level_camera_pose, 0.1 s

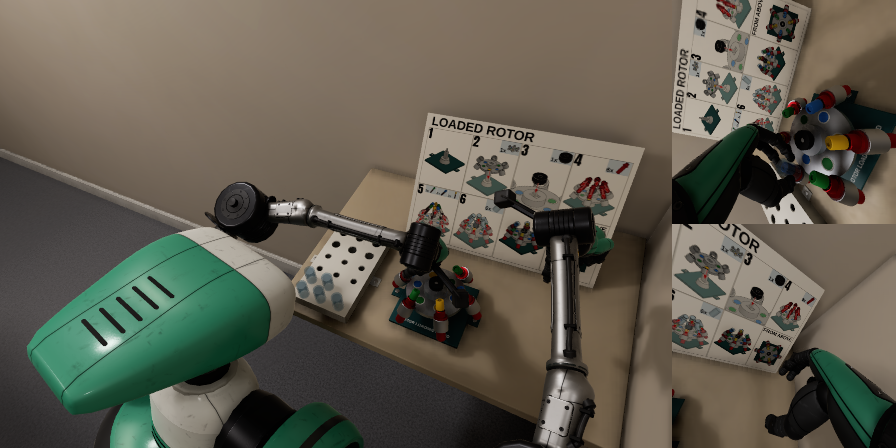R 320 660 465, 0 100 0, 76 0 65, 59, tips 15 10 124, 24 83 126, 6 84 125, -10 40 66, -21 39 59. L 68 732 527, -42 88 21, -73 -19 -66, 17, tips 14 -31 123, 27 -61 124, 2 -64 125, -11 -43 56, -22 -41 52. Base. Camera 806, -9 73 67, 99 12 0
R580665366500600500576500565059t500500500i500500500m500500500r500500500l500500500 L517683382458588521427481434017t500500500i500500500m500500500r500500500l500500500 B500500500

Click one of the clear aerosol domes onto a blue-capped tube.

L517683382458588521427481434024t500504500i500494500m500496500r500501501l501500501
